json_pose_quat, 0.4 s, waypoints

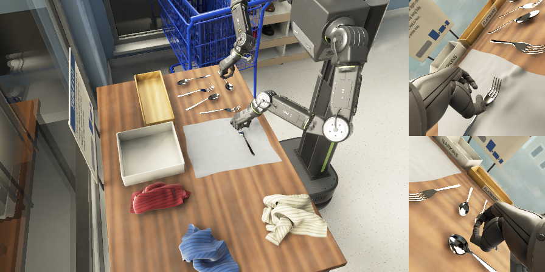R 391 -179 877, 0 0 -100, 100 7 0, 0, tips 14 33 90, 16 42 91, 6 37 54, -8 36 48, -19 35 43. L 420 125 838, 0 0 -100, -96 28 0, 7, tips 15 -25 90, 15 -54 92, 5 -37 62, -8 -33 56, -18 -33 50. Base. Camera 791 1087 1906, -14 -66 -74, -97 25 -3
{"right": {"position": [0.391, -0.179, 0.877], "rotation": [0.001, -0.682, -0.732, -0.002], "gripper": 0.000, "thumb": [0.014, 0.033, 0.090], "index": [0.016, 0.042, 0.091], "middle": [0.006, 0.037, 0.054], "ring": [-0.008, 0.036, 0.048], "little": [-0.019, 0.035, 0.043]}, "left": {"position": [0.420, 0.125, 0.838], "rotation": [0.002, -0.600, 0.800, 0.002], "gripper": 0.007, "thumb": [0.015, -0.025, 0.090], "index": [0.015, -0.054, 0.092], "middle": [0.005, -0.037, 0.062], "ring": [-0.008, -0.033, 0.056], "little": [-0.018, -0.033, 0.050]}, "base": [0.000, 0.000, 0.000]}

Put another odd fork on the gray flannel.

{"right": {"thumb": [0.015, 0.037, 0.088], "index": [0.017, 0.038, 0.089], "little": [-0.018, 0.034, 0.044]}, "left": {"position": [0.431, 0.072, 0.844], "rotation": [0.001, -0.385, 0.923, 0.001], "index": [0.014, -0.054, 0.092], "little": [-0.018, -0.032, 0.050]}}
